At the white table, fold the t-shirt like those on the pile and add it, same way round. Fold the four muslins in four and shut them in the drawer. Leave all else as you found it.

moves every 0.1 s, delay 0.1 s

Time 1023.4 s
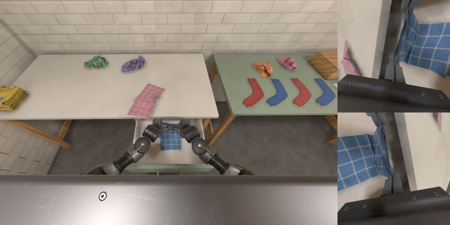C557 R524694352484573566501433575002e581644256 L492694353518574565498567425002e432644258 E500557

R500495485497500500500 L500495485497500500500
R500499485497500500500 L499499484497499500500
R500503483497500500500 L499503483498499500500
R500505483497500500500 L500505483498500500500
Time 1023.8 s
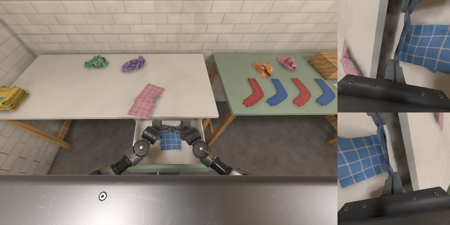C557 R524693346484576563501437577002e583644252 L492693346518576562499563423002e431644254 E500557

R500507483497500500500 L500507483497500500500
R499507483497500500500 L500508483497500500500
R500508484497500500500 L500509484497500500500
R500510484497500500500 L501510484496500500500
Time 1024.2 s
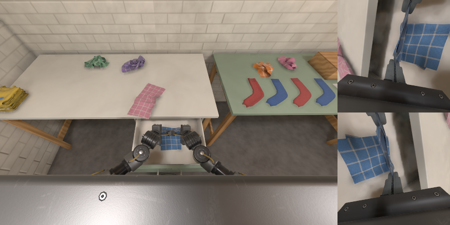C557 R524695340484578560501440580002e583645249 L492695340518578560499561421002e430645251 E500557

R500511485496500500500 L500511485496500500500
R500512486496500500500 L500511486496500500500
R500513486496500500500 L500512486496500500500
R500513487496500500500 L500513487496500500500
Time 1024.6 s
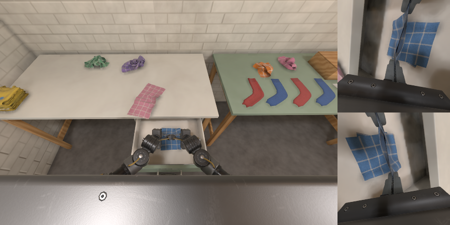C557 R524700333484582555501444583002e583645244 L492700333518582555499556417002e430645247 E500557

R500513488496500501500 L500514488496500500500
R500514488496500501500 L500515488496500500500
R500515489497500500500 L500515489496500500500
R500515490497500500500 L500515490496500500500
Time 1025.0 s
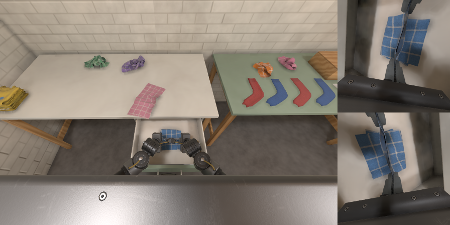C557 R524706327483585551502449586002e583645242 L492706328518585550499551414002e431646245 E500557

R500515491496500500500 L500515491497500500500
R500516492496500500500 L500516492497500500500
R499516494497500500500 L500516494497500500500
R499515495497500500500 L500515495497500500500
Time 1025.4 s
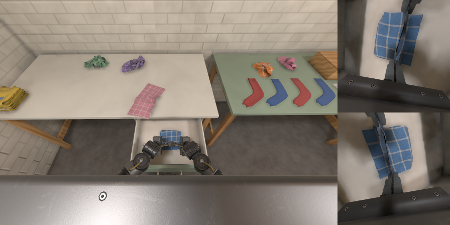C557 R524713324483587546502453588002e581645241 L492713325518587546499547412002e432646244 E500557

R500512497 L500512497497500500500
R501508498498500500500 L500509498
R501505499
R500501500 L500501499
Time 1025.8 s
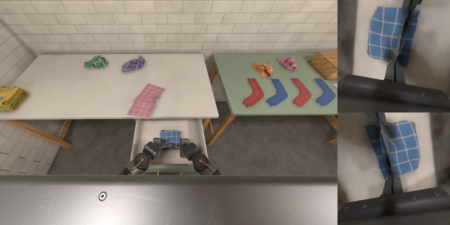C557 R524717323483588544502456590002e580645241 L492717323518588544499544410002e434646244 E500557

hold
hold
hold
R500499497498500500500 L500499497498500500500
R500498494497500500500 L500497494496501500500
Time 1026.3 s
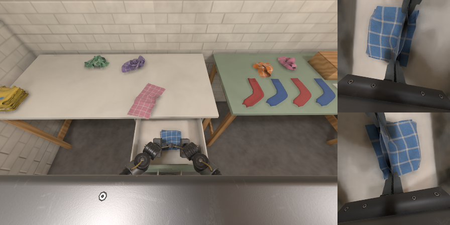C557 R524717323483589543502456590002e580646241 L492717323518588543499544410002e434646244 E500557

R500498492496500500500 L500497492495501500500
R500499491495500500500 L499499492495500501500
R500500492495500500500 L500500492495500501500
R500501492495500500500 L500501493494500500500
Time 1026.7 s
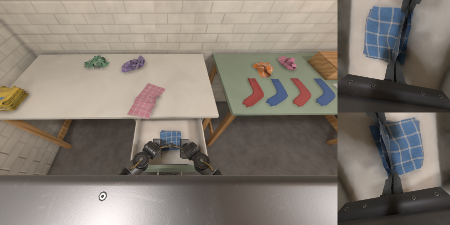C557 R524717320483591538502462592002e580646240 L492717320518591537498538408002e434646243 E500557

R500502492494500500500 L500502492494500500500
R500502493495500500500 L500503493495500500500
R500502495497500500500 L500502495
R500501498
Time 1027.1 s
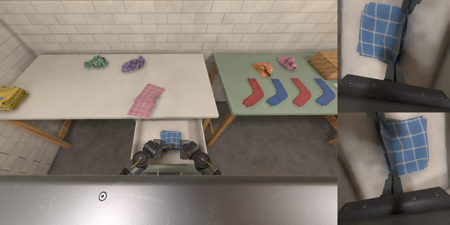C557 R524717316483593532501468595002e578646239 L492718317518594530498531405002e436646241 E500557

hold
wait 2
R500500500499500501512 L500500501499500500512
R500500500498500501500 L500500500
R500500499498500500500 L500500499498500500500
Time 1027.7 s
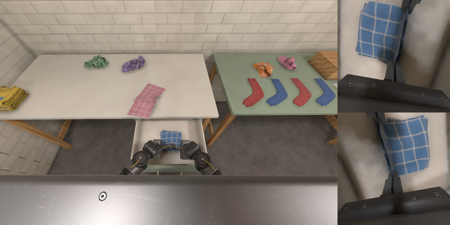C557 R524718316483594530502469595003e578646238 L492718317518594530498530405003e436646241 E500557

R500500499498500500500 L500500499497500500500
R499500498497500500500 L500500499497500500500
R499501497496500500500 L500501497497500500500
R500502496495500500500 L500502496495500500500
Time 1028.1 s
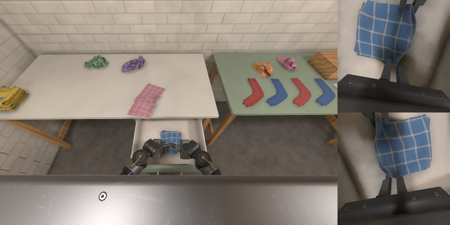C557 R524718316483595527502473596014e576646238 L492718316518595526498527404014e437646241 E500557

R500503495494500500500 L500503494493500500500
R500504493492500500500 L500504493492500500500
R500504489490500500500 L500504490490500501500
R500503488489500500500 L500503488489501501500
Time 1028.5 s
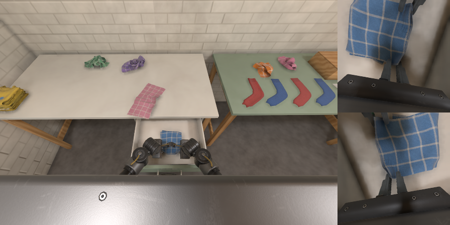C557 R524719313483597517502483598014e572646239 L492719314518597517498517401014e441646241 E500557

R500501490491500500500 L500501490491500500500
R500499494493500500500 L500499494494500500500
R500496497496500500500 L500495498496500500500
R500492500 L499492500
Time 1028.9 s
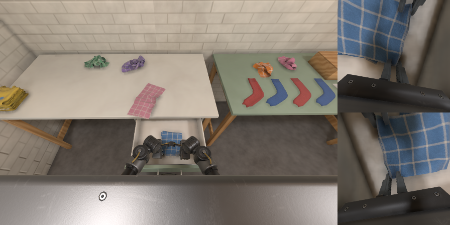C557 R524719310483598505502495600014e565646239 L492719310517598505498505400014e448646241 E500557

R500488501 L500488500500500500500
R500485501 L500485500
R500480502502500500500 L501480502502500500500
R500476504504500500506 L501476504504500500506
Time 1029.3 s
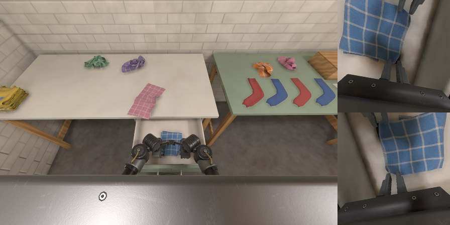C557 R524714310482598506502495600014e563646238 L492714310517598505498505400014e449646240 E500557

R500472506506499500500 L500472506506499500500
R499470508507499500510 L499470507507499500509
R498469509508499500500 L497469507508499500500
R496469510510499500505 L496469508510499500505
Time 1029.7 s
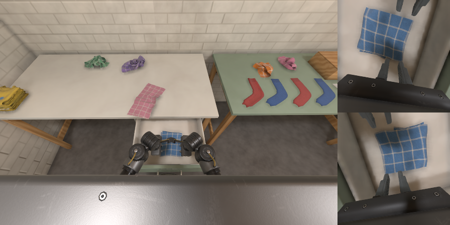C557 R524702313482597514501486599024e564646235 L492702313517598514499514401024e446646238 E500557

R494470510512499501500 L494470510512499501500
R492471511513499502505 L491472511513499502505
R487472511514499502500 L488473510514499502500
R482474511514499502505 L485474510514499502505
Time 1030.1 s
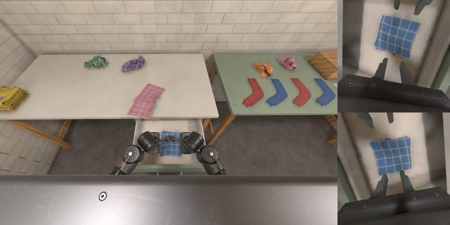C557 R520688318480592533500466594034e579646240 L488688317515593534500534406034e426645245 E500557

R482477510513499502500e553487555 L483477510513500501500
R481480510512499503505e540482562 L484480511512500501505
R482484508511499503500e525480561 L487483509511500501500
R485488505509499502500e512480555 L486488507509500501500
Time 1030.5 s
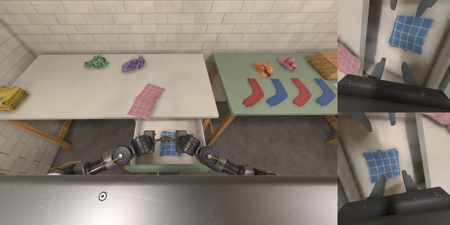C557 R513679322477584549500450586044e597639265 L482679321512586550500550414044e401632270 E500557

R487491504508499501500e501481549 L490491505507500501500
R488492504507499501506 L489492504507500501506
R486492504507500501500 L486492505507500501500
R485492505508501501500e477482546 L483493507507500502500
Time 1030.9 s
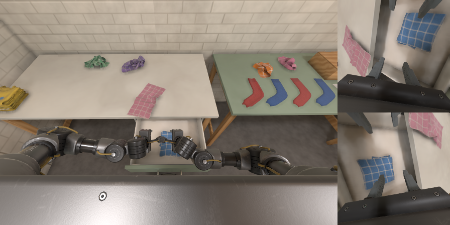C557 R508676323476579557500442581050e597633280 L477676324511580558500559419050e396616293 E500557

R485493507508501501505e471485536 L483494506507501502505e537434567
R485494504507501501500e470489526 L483494506507501502500e544437556
R487494505506501501500e472490521 L484495506506501502500e538453536
R488496504505501501500 L486497504505501502500e527475517
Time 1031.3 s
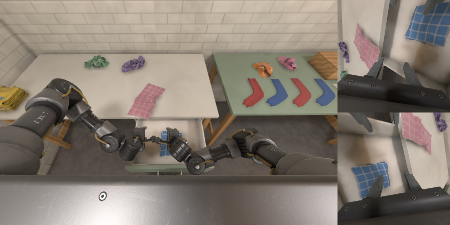C557 R501673326475571566503433574055e582625298 L468673327510573567498568426055e415583325 E500557

R487496504505501501500 L486497504505501502500e519488508
R486495504505501501503 L485497506505501502503e513497503
R485496505506501501500e478504497 L484498507505501502500e509502501
R488497504e486508491 L489498506504501501500e505504500
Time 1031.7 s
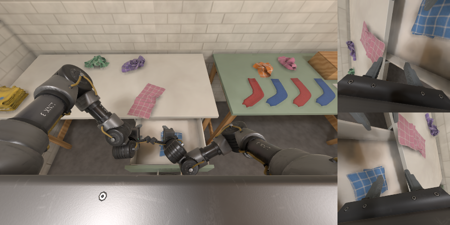C557 R496671328474566571504428569058e575623301 L462671330509569572496572431058e422578329 E500557

R495500501502500500500e494506493 L497499503
R499500500
L501501500500500501500
hold
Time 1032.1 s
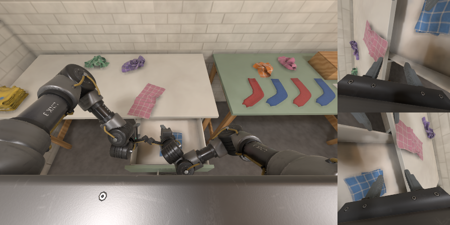C557 R494671328474564573505426567058e571625299 L460671331509567574495574433058e425578329 E500557

hold
hold
L502501498499499500500
L503504494497498499500
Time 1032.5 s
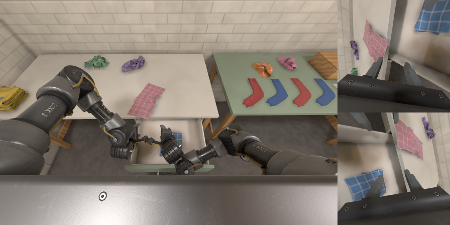C557 R494671328474564573505426567058e571625299 L460671331509567573495574433058e424579329 E500557

L503508488495496497500
L504510484492494496500e474516489
L505510483491492495500e462520481
L504507485490491493500e455522474
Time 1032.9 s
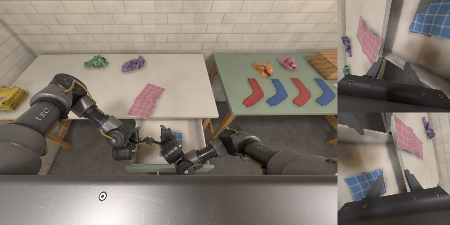C557 R494671328474564572505426567058e571625299 L462674326506573568503568427058e415584325 E500557

L501503491491491492500e452521467
L495497500493491492500e450518463
L487492510496491493500e449513459
L477486518499492494500e452506458
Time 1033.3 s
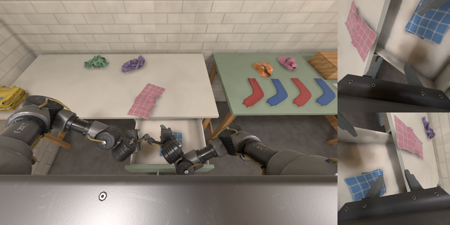C557 R494671328474564572505426567058e571625299 L459675324505580559522557421058e389596306 E500557

L468482523502493496500e455500459
L462479526505494498500e460496461
L461480524506495501500e468494466
L465482520505496502500e475493473
